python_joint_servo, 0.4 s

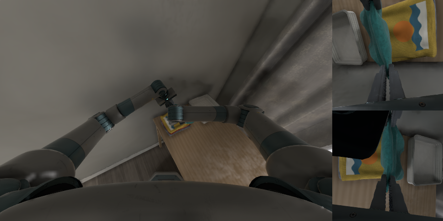R joints 54 24 -87 120 30 -112 63, 518 -114 941, 41 -27 -87, 32 -85 42, 7. L joints 46 14 -60 93 -138 79 -93, 644 -48 942, 29 -34 -90, -37 82 -43, 7. Torso joints 875. Base. Head 0 54. Camera 129 -1 1590, 58 0 -82, 0 -100 0
right.servo_j([0.944, 0.414, -1.523, 2.087, 0.520, -1.956, 1.101])
right.gripper.move(0.007)
left.servo_j([0.808, 0.251, -1.041, 1.632, -2.410, 1.380, -1.619])
left.gripper.move(0.007)
torso.move(0.875)
base.move(0.000, 0.000, 0.000)
head.move(-0.002, 0.951)

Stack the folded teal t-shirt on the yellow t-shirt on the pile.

right.servo_j([1.008, 0.312, -1.687, 2.011, 0.558, -1.962, 1.247])
right.gripper.move(0.005)
left.servo_j([0.731, 0.330, -1.020, 1.689, -2.412, 1.283, -1.647])
left.gripper.move(0.005)
base.move(0.000, 0.000, 0.001)
